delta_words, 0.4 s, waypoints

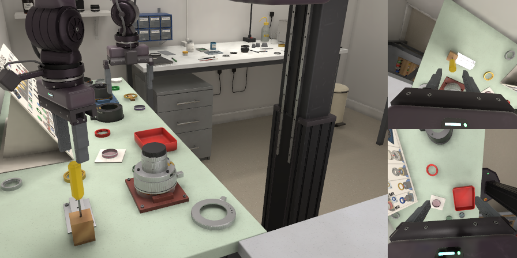R -186 296 985, 0 100 0, 91 0 41, 110. L -210 279 542, -1 100 0, -72 0 69, 51. Base. Camera 471, 0 40 92, 100 -1 0

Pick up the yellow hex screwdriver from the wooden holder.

R right 0 L left 2 down 86 near 3 tipnear 1 ccw 1 tipleft 1 B500500500
